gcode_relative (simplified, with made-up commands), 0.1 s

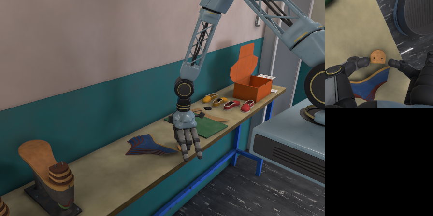R 585 58 819, -2 0 -100, -90 43 2, 47, tips 0 -36 158, 30 125 157, 0 34 160, -30 125 157. Camera -156 871 1468, 67 -63 -39, -68 -74 1

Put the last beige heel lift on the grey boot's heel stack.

G91 G1 X-0.3 Y-0.4 Z-3.0 A0.0 B0.0 C0.0 S47.6
